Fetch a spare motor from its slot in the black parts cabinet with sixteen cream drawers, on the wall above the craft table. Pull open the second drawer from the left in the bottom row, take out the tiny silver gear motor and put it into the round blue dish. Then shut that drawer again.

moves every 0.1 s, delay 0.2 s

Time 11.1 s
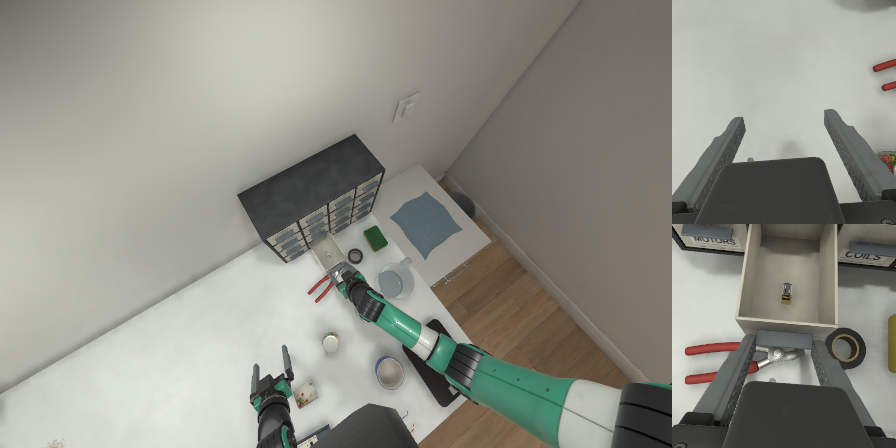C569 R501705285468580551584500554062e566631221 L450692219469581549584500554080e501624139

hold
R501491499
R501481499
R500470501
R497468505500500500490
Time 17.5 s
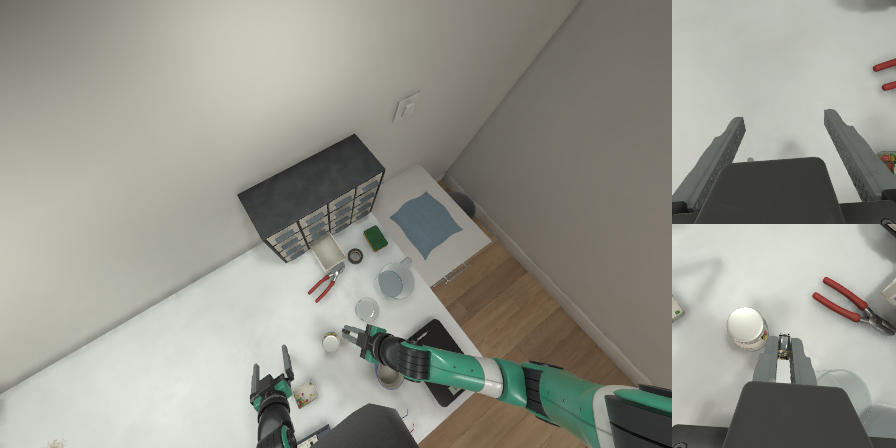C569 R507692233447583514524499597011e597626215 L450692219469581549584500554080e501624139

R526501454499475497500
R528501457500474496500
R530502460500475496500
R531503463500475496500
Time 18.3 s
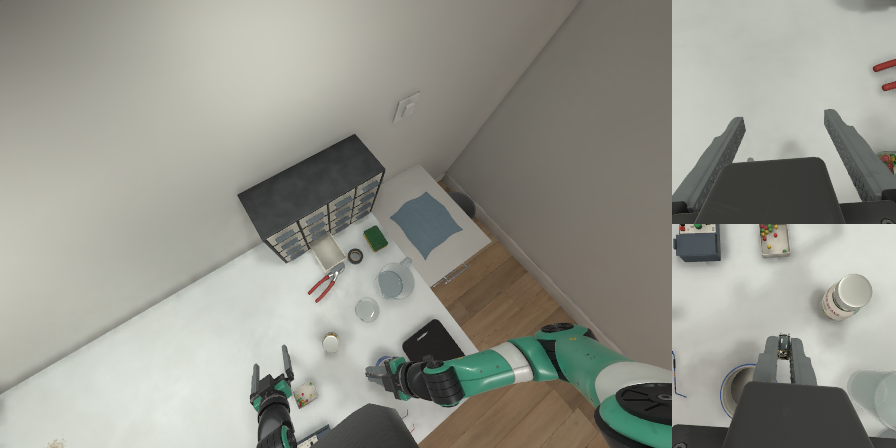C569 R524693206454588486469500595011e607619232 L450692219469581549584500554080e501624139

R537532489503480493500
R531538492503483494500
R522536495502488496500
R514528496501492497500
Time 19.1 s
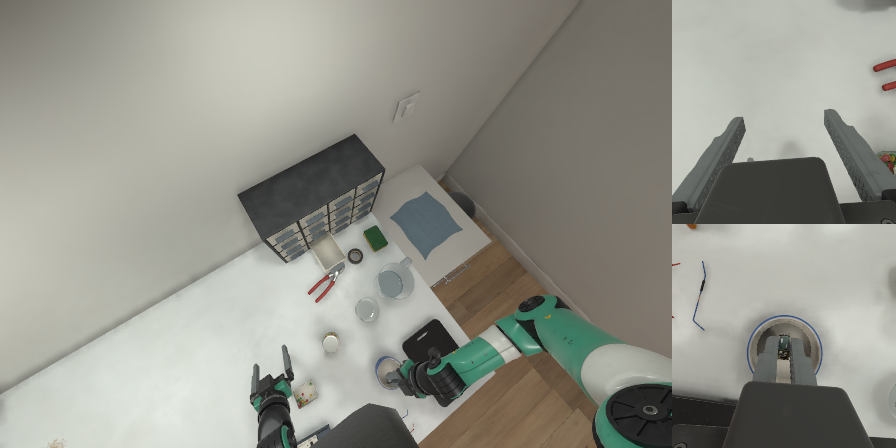C569 R541710200470593477440500580011e601619244 L450692219469581549584500554080e501624139

hold
R500509501
R500519502500501501500
R499530502500502501500
R500534503
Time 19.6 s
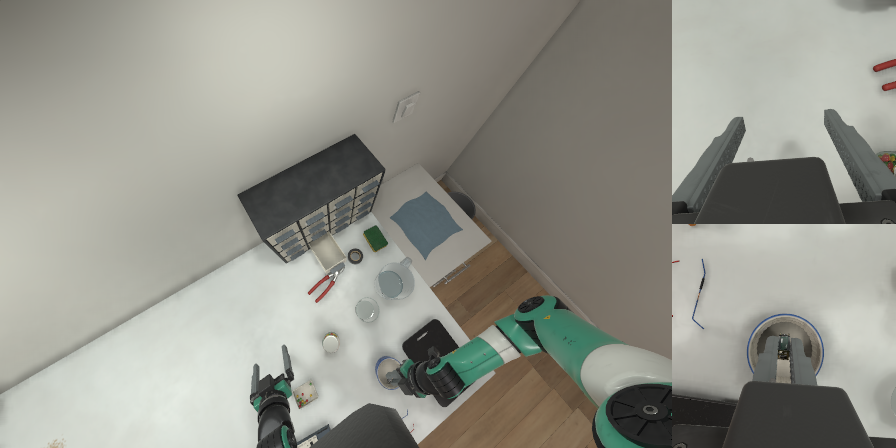C569 R541711200470593477440500580011e601620244 L450692219469581549584500554080e501624139

R500530502
R501523502501501500500
R500513501
R500507501500501500514
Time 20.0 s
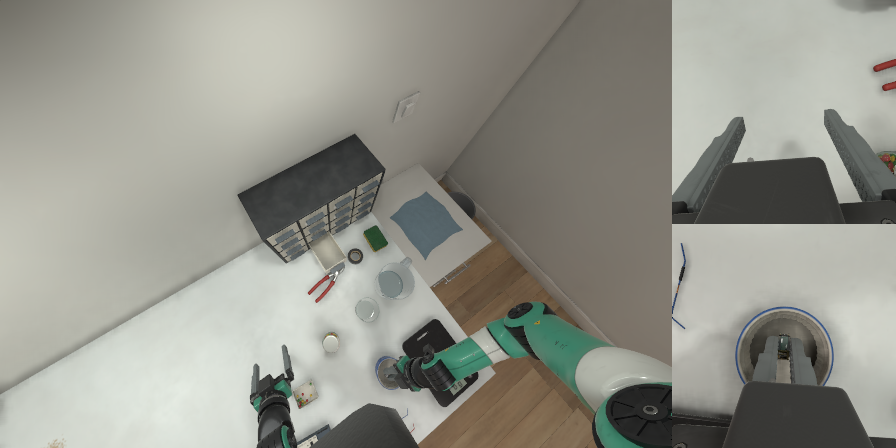C569 R541722201469592477441500581011e597622241 L450692219469581549584500554080e501624139

hold
hold
hold
hold
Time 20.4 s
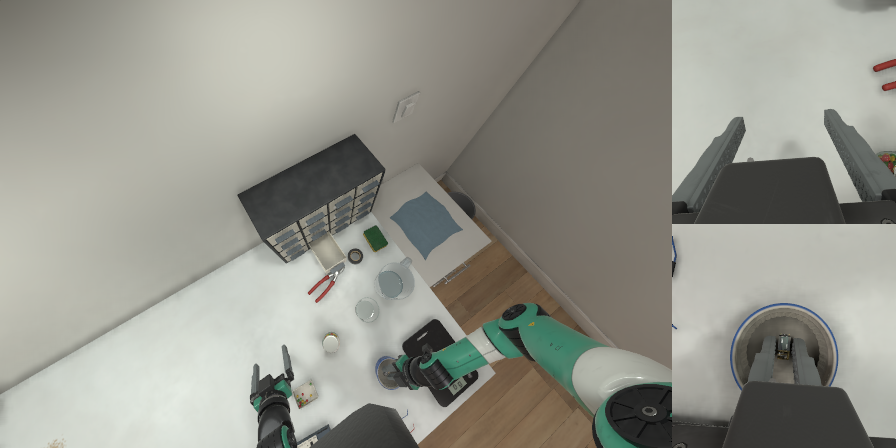C569 R541724201469592478442500581023e595623240 L450692219469581549584500554080e501624139

hold
R500488500
R500476500
R499458500500501500500
R496447501500503500503
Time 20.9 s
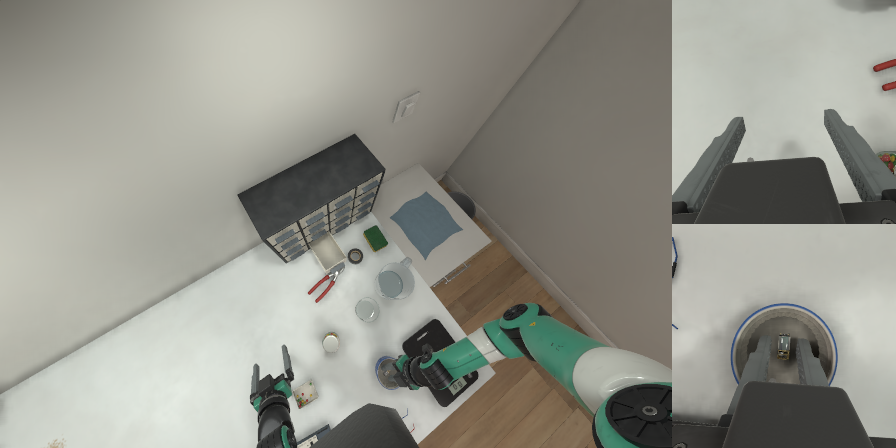C569 R541723201469592478442500581025e595623240 L450692219469581549584500554080e501624139

R489443503499507501500
R483445506499512502509
R475455510498517504500
R469465513498521506505
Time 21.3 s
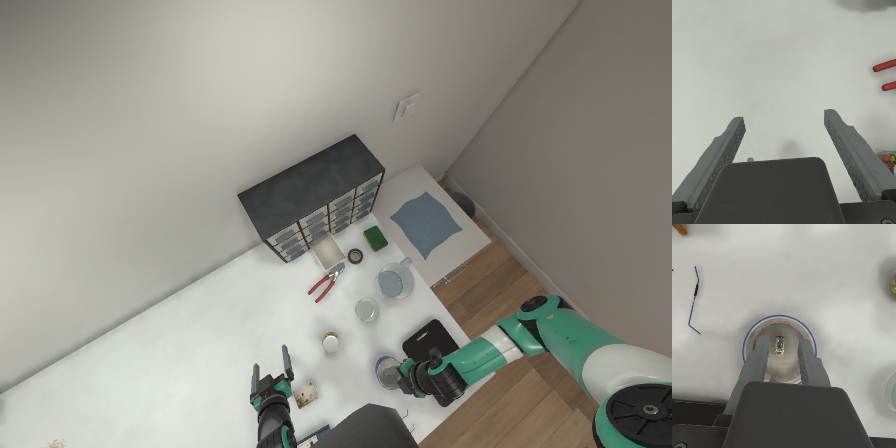C569 R540706202468592479446500584034e602619244 L450692219469581549584500554080e501624139

R466476518498523507500
R465483521498524507505
R467488526498524506500
R470492530499524505506
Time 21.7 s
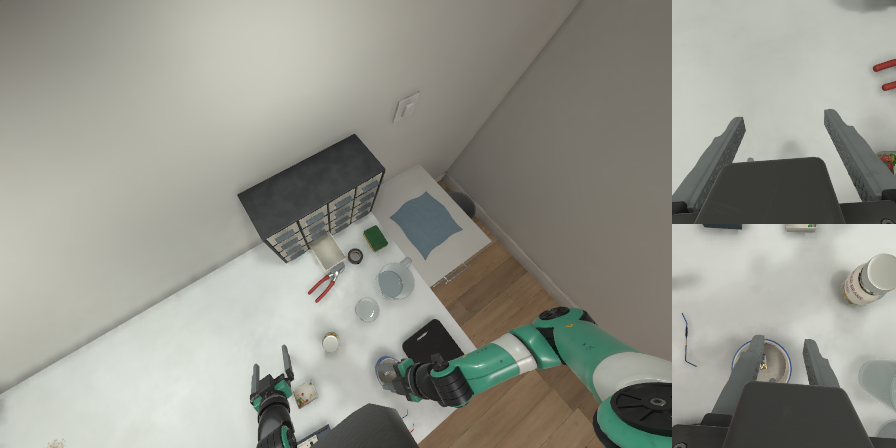C569 R530695206458590485466500594044e608617239 L450692219469581549584500554080e501624139

R473495533500524505500
R476498536500525504505
R479499539501525503500
R481499542501525503505
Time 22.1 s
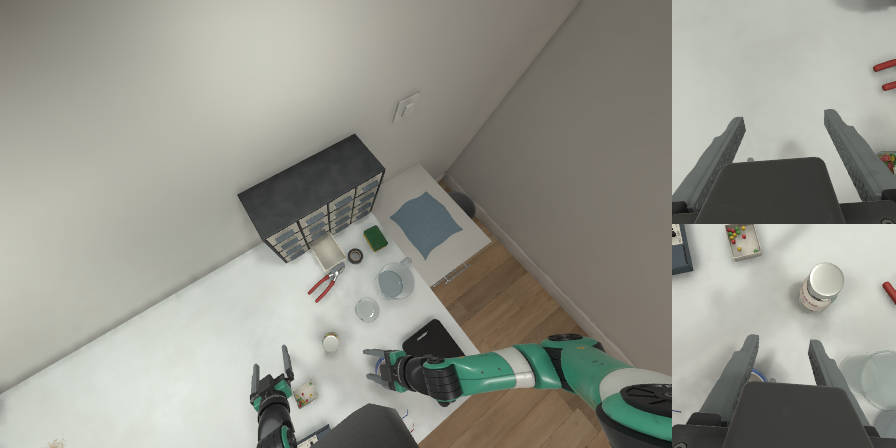C569 R520692215451587496492500600055e608619227 L450692219469581549584500554080e501624139

R483499544501525503500
R485500546501525503506
R487500548501524503500
R488499550502524503500
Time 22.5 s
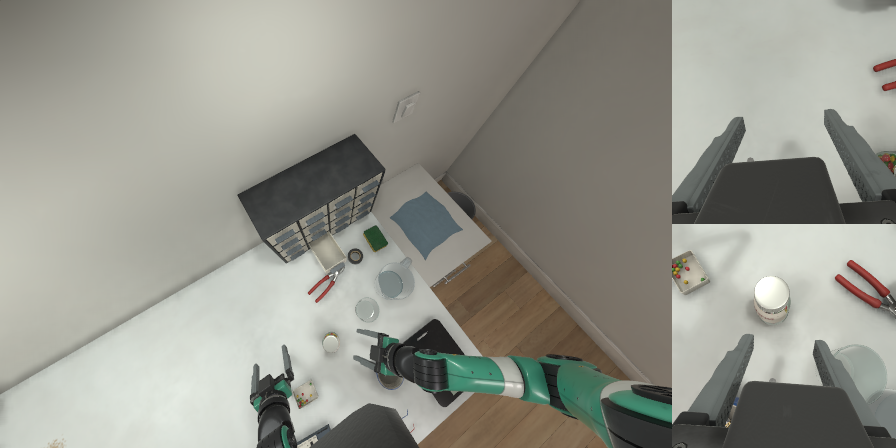C569 R514692229449585511521500598066e605622218 L450692219469581549584500554080e501624139

R489499552502524503500
R491500553503525503500
R493503555503525503500
R495507556502525502500
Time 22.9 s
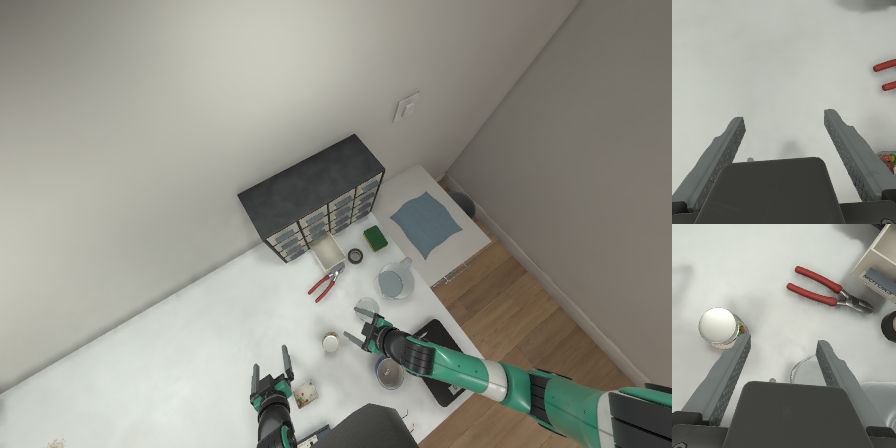C569 R510692245451583525546500589066e597625212 L450692219469581549584500554080e501624139

R494514559502525502500
R492521560502524501500
R489526556503522501500
R487527549502519501500
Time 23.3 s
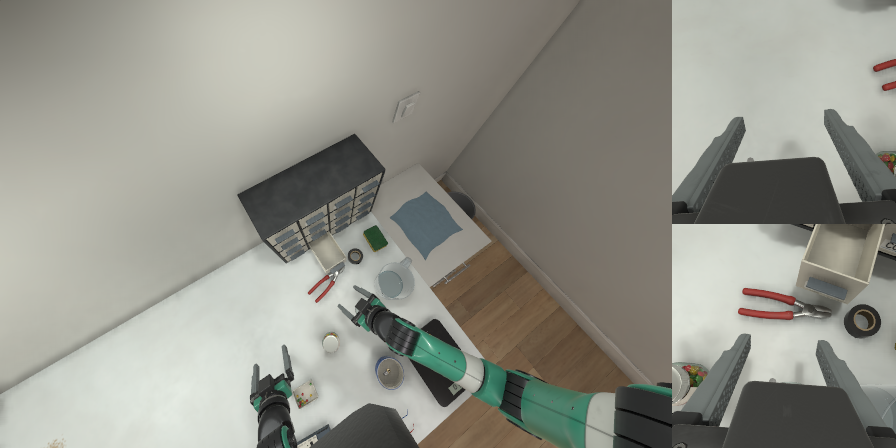C569 R508695263458581540569500572066e587628210 L450692219468581549584500554080e501624139

R487522537502514501500
R490516526501509501500
R493509514501505500500
R497505505
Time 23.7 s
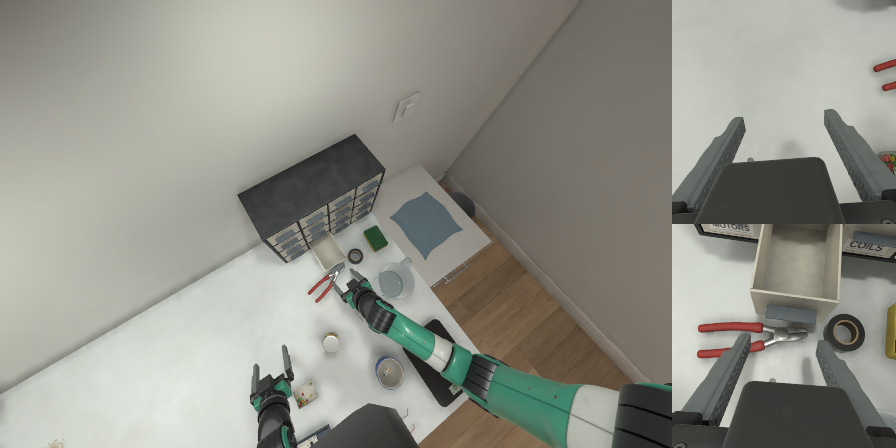C569 R504703279466580550582500557066e574631216 L450692219468581549584500554080e501624139

R499502501
hold
hold
hold
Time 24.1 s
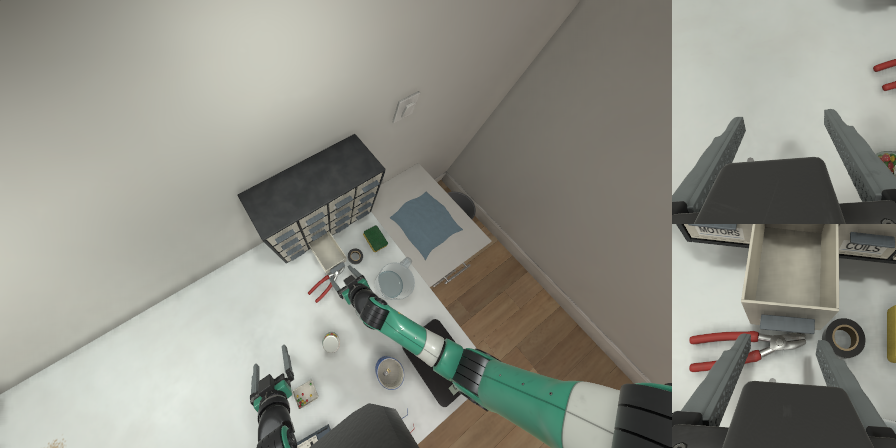C569 R503705281468580551584499554066e570631219 L450692219469581549584500554080e501624139

R495500507
R491500514
R485500524
R482500529
R479500534
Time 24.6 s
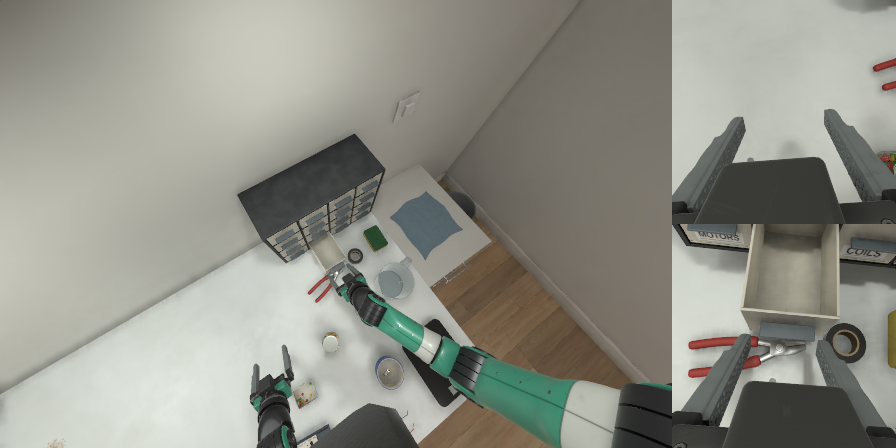C569 R501705284467580551584500554066e568631220 L450692219469581549584500554080e501624139

R476500538499500500503
R475499540
R475499539500500500503
R478499535
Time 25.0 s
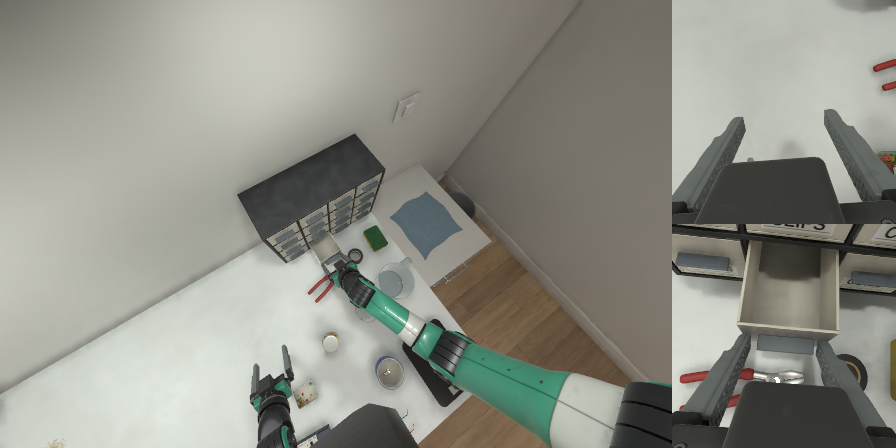C569 R494705295467580551584500554066e559631227 L450692219469581549584500554080e501624139

R481500530
R486500523
R489499517
R493499511
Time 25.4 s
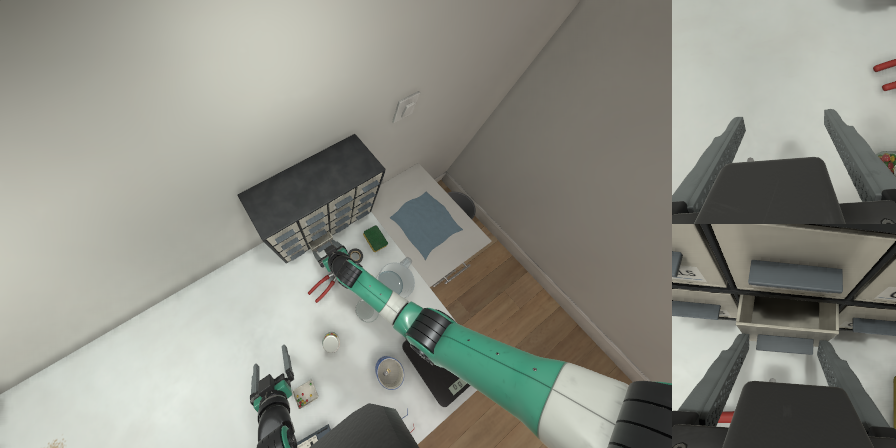C569 R487705306467580551584500554069e548627238 L450692219468581549584500554080e501624139

R495500508
R497500505
R498500504
R499500502
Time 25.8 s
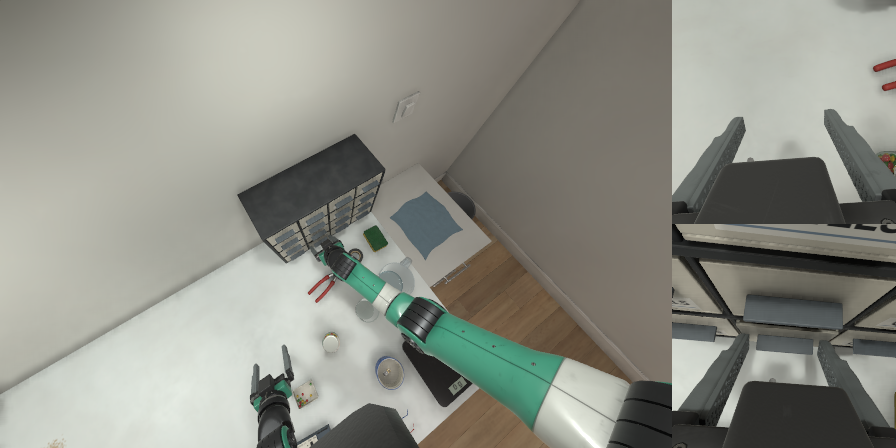C569 R485705310467580551584500554069e543623243 L450692219469581549584500554080e501624139

hold
hold
hold
R505499492
R511497483499500500504
